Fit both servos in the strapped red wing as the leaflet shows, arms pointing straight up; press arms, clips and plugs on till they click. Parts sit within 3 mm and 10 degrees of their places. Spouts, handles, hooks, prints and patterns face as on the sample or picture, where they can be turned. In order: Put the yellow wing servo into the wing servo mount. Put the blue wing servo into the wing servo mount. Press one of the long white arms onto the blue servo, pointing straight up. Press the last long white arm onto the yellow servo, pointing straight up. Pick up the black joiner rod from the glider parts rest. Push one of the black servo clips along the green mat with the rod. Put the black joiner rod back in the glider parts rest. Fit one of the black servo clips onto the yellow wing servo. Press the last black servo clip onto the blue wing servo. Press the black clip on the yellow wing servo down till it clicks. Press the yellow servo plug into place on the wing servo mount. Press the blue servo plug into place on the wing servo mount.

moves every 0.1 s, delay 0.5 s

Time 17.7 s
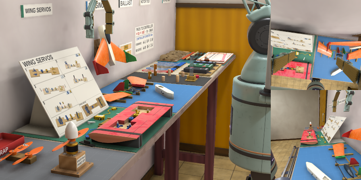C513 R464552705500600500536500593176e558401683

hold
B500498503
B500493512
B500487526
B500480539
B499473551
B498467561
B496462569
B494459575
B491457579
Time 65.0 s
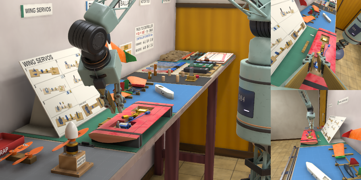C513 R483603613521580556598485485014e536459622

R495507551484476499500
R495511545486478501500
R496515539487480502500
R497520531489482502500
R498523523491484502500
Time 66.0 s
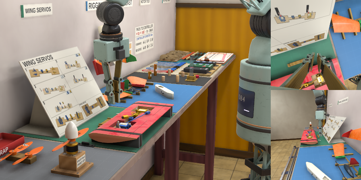C513 R479610667502600507571493570014e535425678

hold
hold
hold
R501500500
R501500499
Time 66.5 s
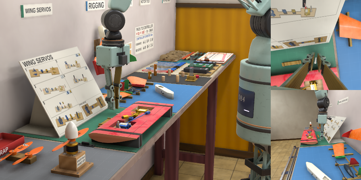C513 R479617671500600500561500579014e530427683

hold
hold
hold
R501502500
R501504500
R502507500
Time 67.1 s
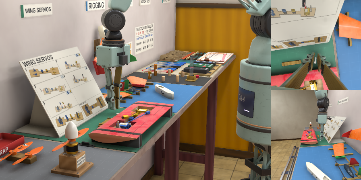C513 R479617670500600500561500579014e531427683

R502509500
R502510500
R502509500
R502506500
R501504499
hold
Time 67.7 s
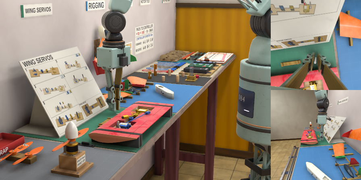C513 R480619670500600500561500579014e530428683

hold
hold
R500500500500500500493
R500500500500500500493
R500500500500500500494
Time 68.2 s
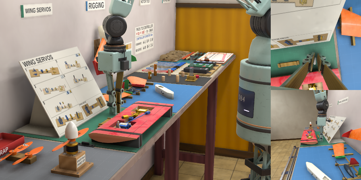C513 R480622670500600500561500579014e528430682

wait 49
R500497500500503500500
R500494499500507500500
R499490496500514500500
R498489493500521500500
R498488488500528500500
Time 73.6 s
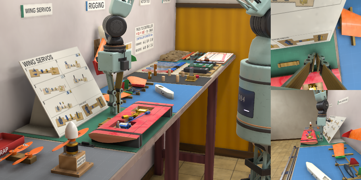C513 R480622670500600500561500579006e528431682

R498490484500533500500
R497493480500536500500
R495497478500537500500
R495500477500536500500
R496502478500535500500
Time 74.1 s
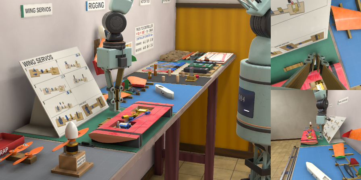C513 R480618668500600500578500562006e530428681

R497505482499532500500
R497507485499526500500
R498508491499518500500
R499507495499511501500
R500505498499506501500
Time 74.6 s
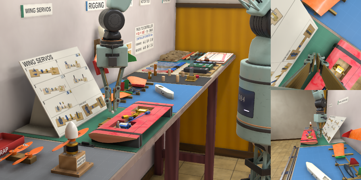C513 R478616658500600501600500504006e532428675

R501503500
R500502500500500500500
R500500501
R500500500
hold
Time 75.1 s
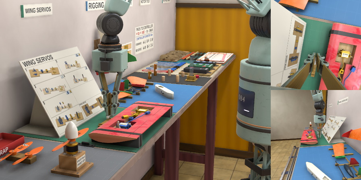C513 R477619652500600500595500468006e530431670

R500500500500500500506
hold
R500500500
hold
hold
hold
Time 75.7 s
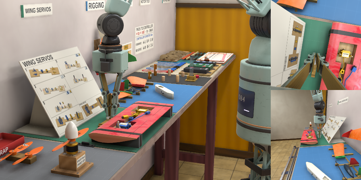C513 R477620652500600500594500467006e530432670

R500499500499500500500
R500498500497500501500
R501497500495500502500
R500496500493500503503
R500496500491500503503
R499496500490501503503
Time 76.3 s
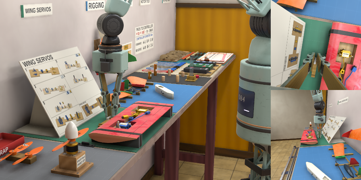C513 R477620652500600500594500467012e530432670

R500497500490501503497
R500497500491500503500
R500498500492500502500
R499498500492500502500
R499498500492500502500
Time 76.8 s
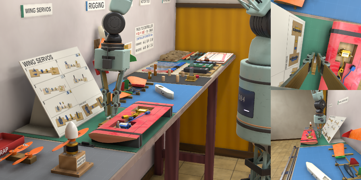C513 R477618652496600491594501467015e531429675

R500497500491500503500
R500497500490501503500
R500498501490501503500
R500498501489500504503
R501498502486500505503
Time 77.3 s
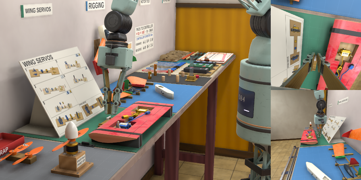C513 R477617652491597477594501466012e531427682

R500498503484500506500
R501499504481501506500
R501499504480501506500
R501499504483500506500
R501500503487500504500
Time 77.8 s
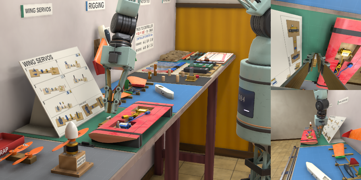C513 R477616652486592463594501465013e529428691

R501500501492500502500
hold
hold
hold
R500501500
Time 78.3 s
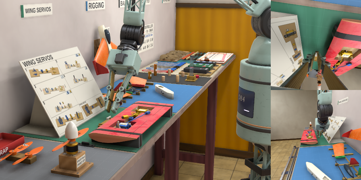C513 R478615654476576439593501464015e520435706

hold
R500501500
R500502499
R499504498500499500500
R498506496
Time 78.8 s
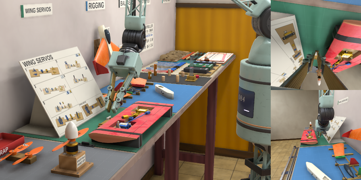C513 R478615654474571434593500464015e517439710

R498508496500499500500
R499508496
R499507497
R499505498
R499503499
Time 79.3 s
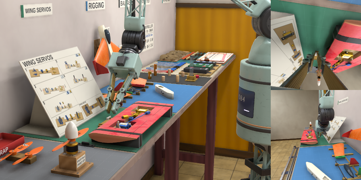C513 R478616654475571434594500465015e517440710

hold
hold
R501500500500500500485
hold
hold
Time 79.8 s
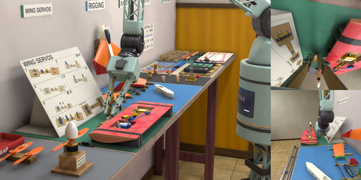C513 R477620652475571434594500465015e514443709

hold
hold
hold
hold
hold
R500498500500502498500
